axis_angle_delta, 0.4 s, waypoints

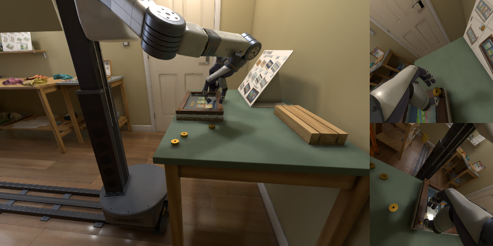R 459 -228 888, 1 0 -100, -88 47 -1, 32, tips 15 23 124, 24 70 125, 6 70 125, -10 40 66, -21 39 59. L 557 96 890, 0 0 -100, 13 -99 0, 33, tips 15 -22 124, 24 -71 126, 6 -71 125, -10 -41 66, -21 -39 60. Base. Camera 302 -887 1078, 4 92 -40, 100 -6 -3

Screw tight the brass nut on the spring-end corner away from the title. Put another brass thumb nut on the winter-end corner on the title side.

right position: -2.4 -8.1 -1.3; rotation: -0.02 0.02 1.00 23.3; gripper: 3.2; thumb: 0.0 0.0 0.0; index: 0.0 0.0 0.0; middle: 0.0 0.1 0.0; ring: 0.0 0.0 0.0; little: 0.0 0.0 -0.1
left position: 0.0 0.0 0.0; thumb: 0.0 0.0 0.0; index: 0.0 0.0 0.0; middle: 0.0 0.0 0.0; ring: 0.0 0.0 0.0; little: 0.0 0.0 0.0
base: 0.0 0.0 0.0
